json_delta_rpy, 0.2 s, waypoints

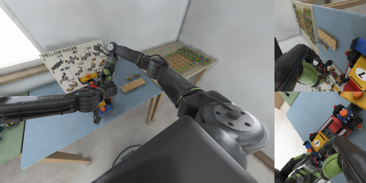R 498 -81 174, -86 29 -41, 50 57 -65, 26, tips 15 19 124, 14 75 125, 6 44 66, -10 42 59, -22 40 53. L 475 -75 169, 84 4 -54, 10 97 23, 18, tips 15 -24 124, 15 -70 125, 6 -45 63, -10 -42 56, -22 -42 51. Base. Camera 88 -41 587, 53 -33 -78, -53 -85 0

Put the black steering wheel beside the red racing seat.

{"right": {"position": {"x": 22.9, "y": -21.2, "z": -0.8}, "rotation": {"roll": 1.9, "pitch": 3.7, "yaw": -8.2}, "thumb": {"thumb_x": 0.0, "thumb_y": 0.2, "thumb_z": 0.1}, "index": {"index_x": -0.2, "index_y": -0.9, "index_z": 0.0}, "middle": {"middle_x": 0.0, "middle_y": -0.4, "middle_z": 6.8}, "ring": {"ring_x": 0.0, "ring_y": -2.0, "ring_z": 4.5}, "little": {"little_x": 0.8, "little_y": 0.0, "little_z": 1.7}}, "left": {"position": {"x": -0.3, "y": 0.3, "z": -0.1}, "grip": 0.03, "thumb": {"thumb_x": 0.8, "thumb_y": -11.1, "thumb_z": -2.0}, "index": {"index_x": 2.4, "index_y": 10.8, "index_z": -3.0}, "middle": {"middle_x": 0.0, "middle_y": 0.0, "middle_z": -0.1}, "ring": {"ring_x": -0.2, "ring_y": -0.2, "ring_z": -0.3}, "little": {"little_x": 0.4, "little_y": 0.0, "little_z": -0.1}}, "base": {"forward": -0.1, "left": 0.1, "turn_left": 0.0}}
